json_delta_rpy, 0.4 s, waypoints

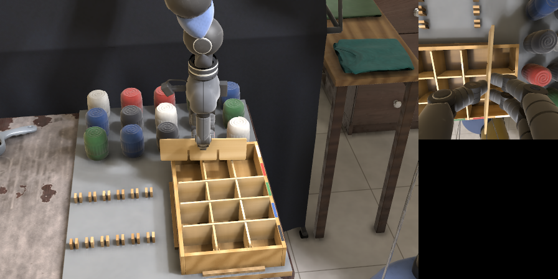R 465 -566 156, -5 -5 -100, -80 -60 7, 0, tips 0 -10 176, 15 10 177, -15 10 178. Camera 1306 69 972, -64 -47 -61, -59 81 -1

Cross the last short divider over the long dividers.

{"arm": {"position": {"x": -31.2, "y": 17.4, "z": -1.3}, "rotation": {"roll": 0.4, "pitch": 0.5, "yaw": 5.2}, "thumb": {"thumb_x": 0.0, "thumb_y": 22.6, "thumb_z": -12.0}, "index": {"index_x": 0.0, "index_y": -16.5, "index_z": -8.0}, "middle": {"middle_x": 0.0, "middle_y": -17.3, "middle_z": -8.4}}}
